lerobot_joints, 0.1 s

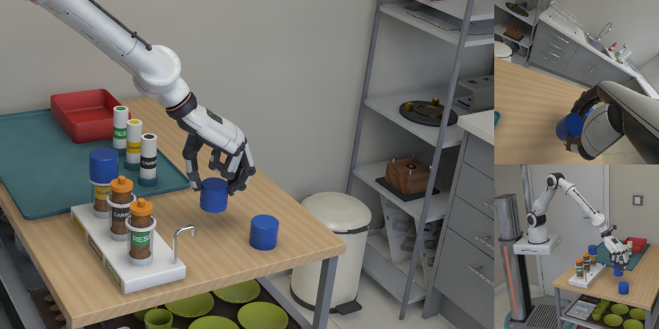R joints 25 33 97 -37 19 38, 687 -307 107, 0 1 -100, 77 -64 -1, 49, tips 21 31 176, 34 102 178, 9 102 178, -14 61 79, -31 59 72. Torso joints 556. Base. Camera -385 -1318 915, 67 58 -46, 68 -73 8
{"j1.pos": 25.1, "j2.pos": 32.6, "j3.pos": 97.4, "j4.pos": -36.5, "j5.pos": 19.1, "j6.pos": 37.9, "grip.pos": 36, "thumb_x.pos": 20.8, "thumb_y.pos": 31.1, "thumb_z.pos": 176.2, "index_x.pos": 33.8, "index_y.pos": 101.9, "index_z.pos": 177.9, "middle_x.pos": 8.7, "middle_y.pos": 101.9, "middle_z.pos": 178.0, "ring_x.pos": -14.3, "ring_y.pos": 61.4, "ring_z.pos": 79.4, "little_x.pos": -31.1, "little_y.pos": 59.1, "little_z.pos": 72.1, "t1.pos": 555.6, "forward.pos": 0.0, "left.pos": 0.0, "turn_left.pos": 0.0}

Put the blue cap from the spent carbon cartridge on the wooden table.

{"j1.pos": 22.9, "j2.pos": 37.7, "j3.pos": 93.3, "j4.pos": -52.0, "j5.pos": 23.2, "j6.pos": 58.1, "grip.pos": 25, "thumb_x.pos": 22.9, "thumb_y.pos": 65.6, "thumb_z.pos": 166.2, "index_x.pos": 31.9, "index_y.pos": 83.9, "index_z.pos": 173.9, "middle_x.pos": 8.4, "middle_y.pos": 84.4, "middle_z.pos": 172.4, "ring_x.pos": -14.5, "ring_y.pos": 61.8, "ring_z.pos": 78.9, "little_x.pos": -30.2, "little_y.pos": 58.7, "little_z.pos": 72.9, "t1.pos": 555.5, "forward.pos": 0.1, "left.pos": 0.0, "turn_left.pos": 0.0}
